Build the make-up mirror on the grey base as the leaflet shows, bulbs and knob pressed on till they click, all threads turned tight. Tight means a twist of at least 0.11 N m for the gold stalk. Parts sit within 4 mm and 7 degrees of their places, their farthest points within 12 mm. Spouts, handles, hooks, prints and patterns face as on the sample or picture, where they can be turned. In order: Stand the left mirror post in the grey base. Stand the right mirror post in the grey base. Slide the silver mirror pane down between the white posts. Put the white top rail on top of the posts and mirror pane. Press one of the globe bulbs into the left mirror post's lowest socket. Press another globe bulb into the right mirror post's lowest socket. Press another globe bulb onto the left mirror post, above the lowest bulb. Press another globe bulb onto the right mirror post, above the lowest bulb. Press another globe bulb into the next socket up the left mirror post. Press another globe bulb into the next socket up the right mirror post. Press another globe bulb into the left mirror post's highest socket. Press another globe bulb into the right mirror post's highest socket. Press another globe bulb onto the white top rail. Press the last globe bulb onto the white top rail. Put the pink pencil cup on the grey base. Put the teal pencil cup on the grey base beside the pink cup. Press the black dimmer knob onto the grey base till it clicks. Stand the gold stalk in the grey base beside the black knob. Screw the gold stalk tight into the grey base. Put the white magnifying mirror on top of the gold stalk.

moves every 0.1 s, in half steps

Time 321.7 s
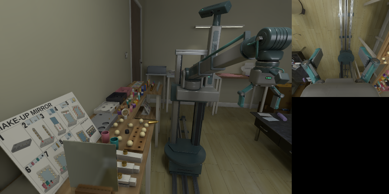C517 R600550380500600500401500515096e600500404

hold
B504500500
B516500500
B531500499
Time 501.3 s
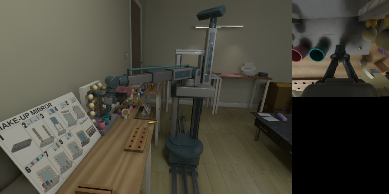C517 R437607492482598502515500599000e466552507

R499532499
hold
R500528500
R500518500
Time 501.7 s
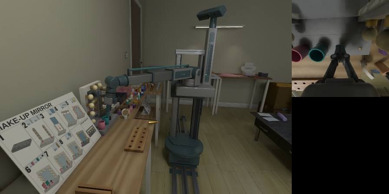C517 R437607492482598502515501599000e466552507

R500506500
R500494500
R500484500
R500482500
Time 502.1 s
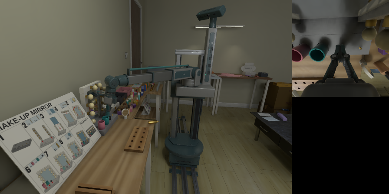C517 R437606492482598503515500599000e466551507

hold
hold
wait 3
R501500499
hold
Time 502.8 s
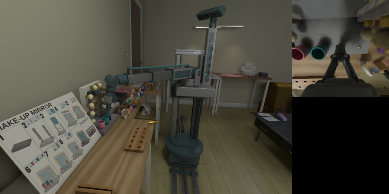C517 R437605492482598502515500599000e466550507

hold
hold
R500488500
R501478501500498500500
R510472502501490501500
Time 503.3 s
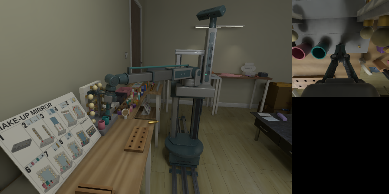C517 R437603492482598502514500599000e466548507

R520476501503476503500
R538488500507456507500
R554498502509438510534
R571506503514420515500
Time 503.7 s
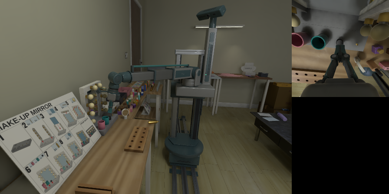C517 R442601492479598501493497600000e473546508

R583508502519406518500
R592510503523398519500
R596510504527394521500
R596510504532392523500
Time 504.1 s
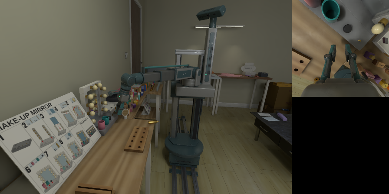C517 R457602493468595498441482579032e493549512

R596510504533394524500
R596510504537394526500
R596510504540396526500
R596510504544398527500
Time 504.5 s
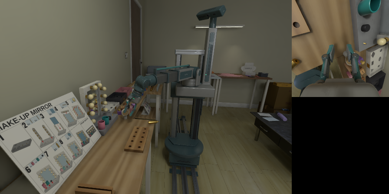C517 R473604493457590494412459524034e514553516

R596510504545400529500
R596510504550402530500
R596510504552404531500
R596510504555406531500
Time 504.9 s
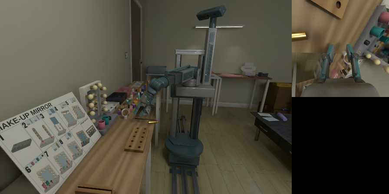C517 R490605494446584490425447461034e535557520

R596510504558408531500
R596510504561408534500
R596510504562412535500
R593510504564416534500
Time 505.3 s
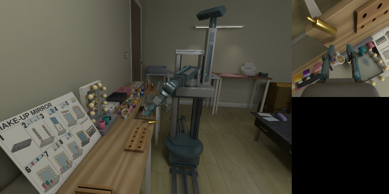C517 R506607495437576486470459414034e554562525

R585510504561424534500
R573506503554436529500
R559506503546450523500
R542504502532466517500
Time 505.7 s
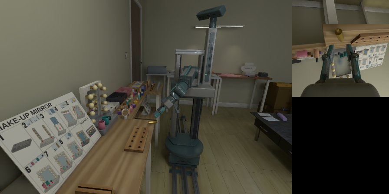C517 R520608495429569483513490401034e569566528

R528504501521478511500
R514502501511488506500
hold
hold
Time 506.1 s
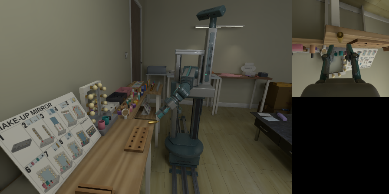C517 R523609496427567483523500403034e573568529

hold
R494510500
R490522498499500499500
R480538496
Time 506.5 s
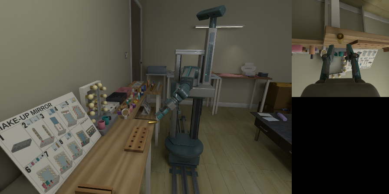C517 R522611495428567482523500403034e572569529

R476546495
R475546496
R479536495
R487522498
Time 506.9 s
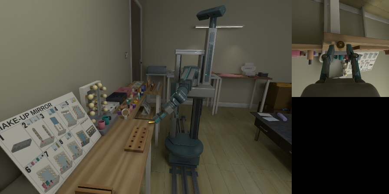C517 R518618495428567482523499403034e569575527

R496510498501500499466
hold
hold
hold
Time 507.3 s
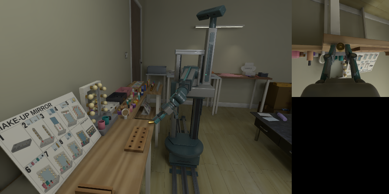C517 R518619494428567483523500403022e568576527

hold
hold
hold
hold
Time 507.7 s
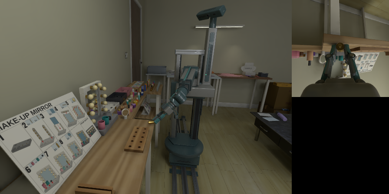C517 R518619494428567483523500403021e568575527

R500498500
R500488500
R497474500497502500500
R492462500493506498500
R480456499487512498500
